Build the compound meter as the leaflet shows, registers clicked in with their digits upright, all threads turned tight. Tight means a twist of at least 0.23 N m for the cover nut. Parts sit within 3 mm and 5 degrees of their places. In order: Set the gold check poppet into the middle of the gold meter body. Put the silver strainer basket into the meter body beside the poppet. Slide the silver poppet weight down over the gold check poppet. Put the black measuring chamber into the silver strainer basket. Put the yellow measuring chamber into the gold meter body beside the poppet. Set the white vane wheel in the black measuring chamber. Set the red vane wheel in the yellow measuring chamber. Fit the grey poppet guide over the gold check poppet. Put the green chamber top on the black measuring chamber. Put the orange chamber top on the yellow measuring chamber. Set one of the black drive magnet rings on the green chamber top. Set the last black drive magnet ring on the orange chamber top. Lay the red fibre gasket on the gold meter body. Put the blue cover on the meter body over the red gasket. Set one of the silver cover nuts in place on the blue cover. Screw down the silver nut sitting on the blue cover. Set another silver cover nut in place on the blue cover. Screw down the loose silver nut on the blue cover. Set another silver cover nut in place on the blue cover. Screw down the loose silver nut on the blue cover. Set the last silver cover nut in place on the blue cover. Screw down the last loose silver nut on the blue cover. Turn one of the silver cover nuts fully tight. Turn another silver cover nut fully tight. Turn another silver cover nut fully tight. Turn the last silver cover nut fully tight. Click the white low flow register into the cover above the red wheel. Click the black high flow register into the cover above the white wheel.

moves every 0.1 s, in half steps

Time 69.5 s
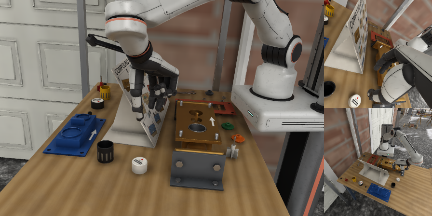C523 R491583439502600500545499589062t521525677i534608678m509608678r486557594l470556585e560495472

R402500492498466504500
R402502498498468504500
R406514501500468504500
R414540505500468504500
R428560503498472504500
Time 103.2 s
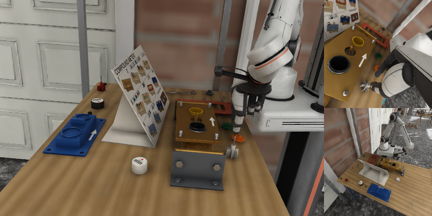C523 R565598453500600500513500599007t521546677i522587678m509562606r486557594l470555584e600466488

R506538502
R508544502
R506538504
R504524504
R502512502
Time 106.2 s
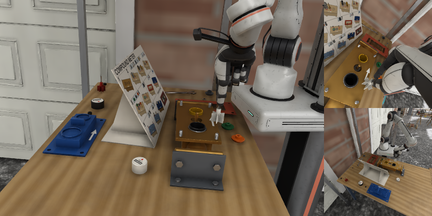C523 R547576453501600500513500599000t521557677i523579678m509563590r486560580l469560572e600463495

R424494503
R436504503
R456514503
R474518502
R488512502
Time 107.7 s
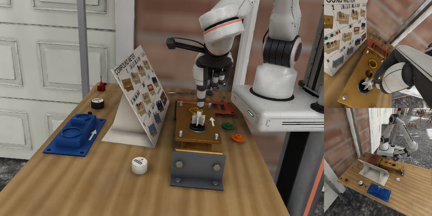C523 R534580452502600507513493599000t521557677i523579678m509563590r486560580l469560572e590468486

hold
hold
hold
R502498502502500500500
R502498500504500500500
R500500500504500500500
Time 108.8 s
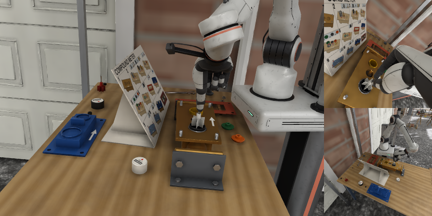C523 R534582452502600509513491599000t521557677i523579678m509563590r486560580l469560572e589470484

R502508502
R502510502
R502510502
R502508502
R502508502
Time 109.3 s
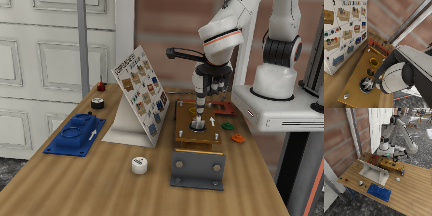C523 R534585452502600509513491599000t521557677i523579678m509563590r486560580l469560572e588470483

R502510502t501507498i502492497m500501499r499501499
R502510502
R500508504
R500508504
R500510502
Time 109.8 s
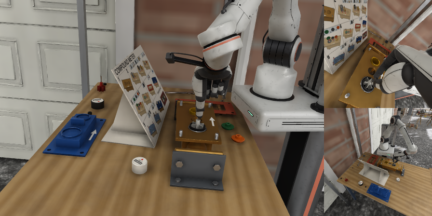C523 R534588452502600509513491599000t521557677i524579678m509565589r485561579l469560572e588471482

R502510502
R502508502
R502508502
R500510502
R500510502
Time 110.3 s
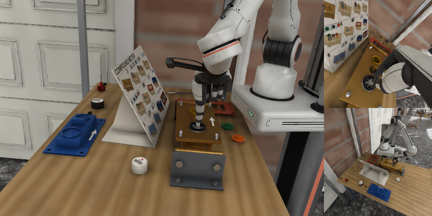C523 R534591452502600509513491599000t521557677i524579678m509565589r485561579l469560572e587472481

R502508504
R502508502
R500508502
R500508502
R502510502
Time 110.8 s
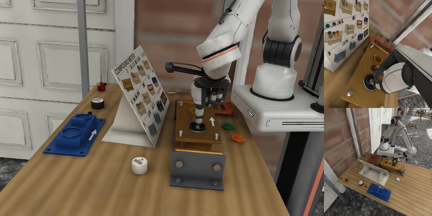C523 R534594452502600509513491599000t521557677i524579678m509565589r485561579l469560572e586473480

R502508502
hold
hold
Rt501505498i500494498
Rt500502499i500498499
Rt500499500i500501500
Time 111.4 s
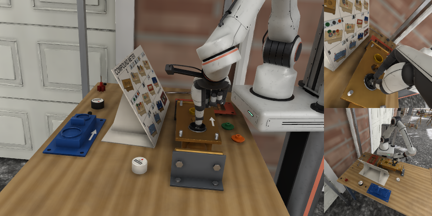C523 R534595452502600509513491599000t521556676i523580678m509565589r485561579l469560572e586473479

Rt500499500i500501500
Rt500498500i500502500
Rt500497500i500502500
Rt500492500i499506500m500499502r500499502l500499502
Rt500492500i499506500m500501505
Ri499504500m500499507r500497509l500498506
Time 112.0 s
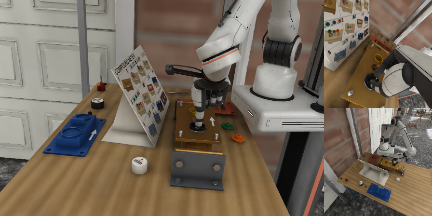C523 R534595452502600509513491599007t521548676i523586678m509564592r485560581l468559574e586473479

Ri499501500m499498511r500498506l502497508
R500494502l501498505
R500476502m500501505r500500503l501500502
R502458502m500500503l500500502
R508446504496500502500m500500503r500500503
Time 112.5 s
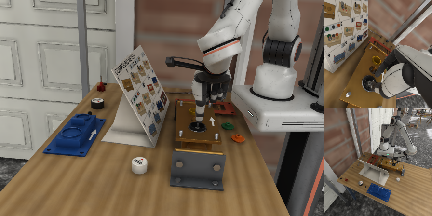C523 R534589452502600508513492599007t521546676i522587678m509563603r486558589l469557581e587472481

R514446504492500502500r500500503l500500502
R520464502488500502500m500500502r500500503l501500502
R524484502488500502500r500500503
R518496502
Rl501499501
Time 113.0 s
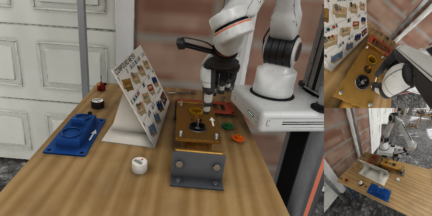C523 R539582452499600500513500599007t521546676i522587678m509562605r486558593l470556584e594466490

hold
hold
hold
hold
R498472504
R496442508
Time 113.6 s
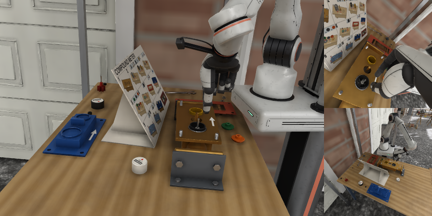C523 R539581452500600501513499599007t521546676i522587678m509562605r486557593l470555584e594466490

R488420520
R479412532500498500500
R465412547
R455422559
R445438569502498500500
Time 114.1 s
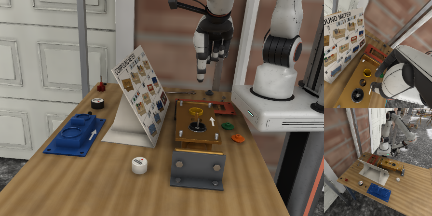C523 R531558462500600499511501599007t521546676i522587678m509562605r486557593l470555584e600462501

R439448577
R437460583502498500500
R435468583
R433474585502498502500
R433478587504496502500
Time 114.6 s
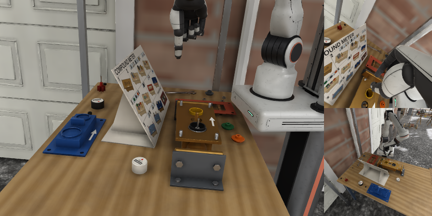C523 R514547483500600499509501600007t521546676i522587678m509562605r486557593l470555584e599461507

R433484587
R431490587502498502500
R431494589502496502500
R433494589
R431496589502498502500
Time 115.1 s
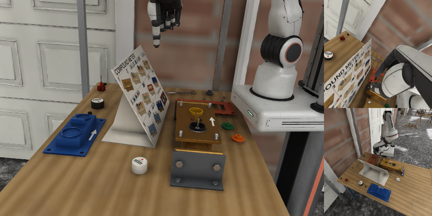C523 R497545504501600499506501600007t521546676i522587678m509562605r486557593l470555584e593462509

R431500589502496502500
R431502587
R431504589502498504500
R431506587502496504500
R433508587502496502500
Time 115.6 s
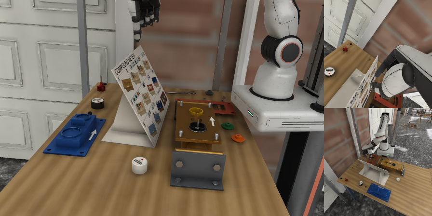C523 R476545530501600499503501600007t521546676i522587678m509562605r486557593l470555584e581466512

R433512587502496502500
R433514587
R433516585502498504500
R433520585502496504500
R435526585
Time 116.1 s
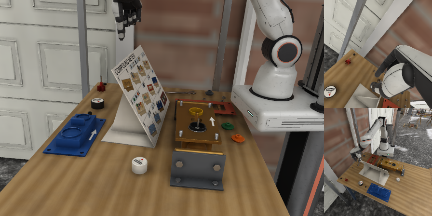C523 R460549551501600500501500600007t521546676i522587678m509562605r486557593l470555584e565474518

R435530583
R437538581500496502500
R439544579
R441552575502498504500
R443558571502498504500
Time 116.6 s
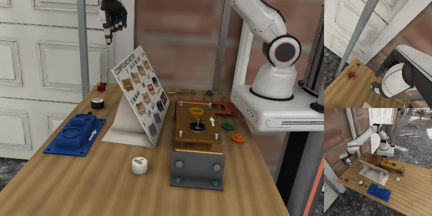C523 R441561575501600499498501600007t521546676i522587678m509562605r486557593l470555584e548490527

R447570565502498504500
R455580559502498504500
R463590549502496504500
R471594538
R480588524
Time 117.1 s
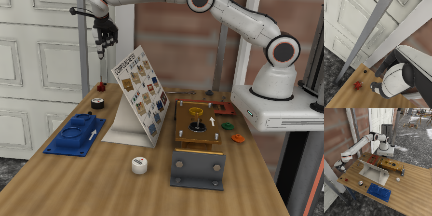C523 R429583590501600500496500600007t521546676i522587678m509562605r486557593l470555584e536510534

R488576512
R494560504
R498542502500498502500
R502522500
hold
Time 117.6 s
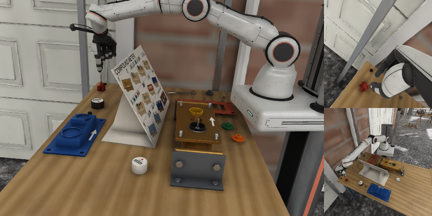C523 R427598592500600500495500600007t521546676i522587678m509562605r486557593l470555584e534516536

hold
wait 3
R502498498
hold
R502496498
hold
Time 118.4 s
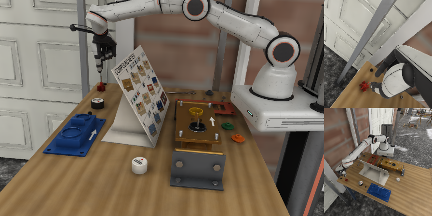C523 R427597591500600500495500600007t521546676i522587678m509562605r486557593l470555584e534516535

hold
hold
R506520500
R508540500
R508550500
R506540500
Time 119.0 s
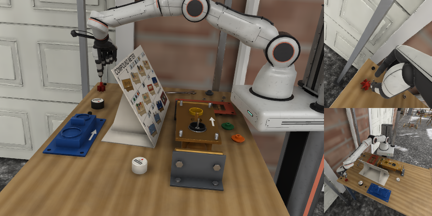C523 R428605591500600500495500600007t521546676i522587678m509562605r486557593l470555584e533517536

R506526500
R504512500
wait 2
R502498498
hold
Rt500502500i500498500
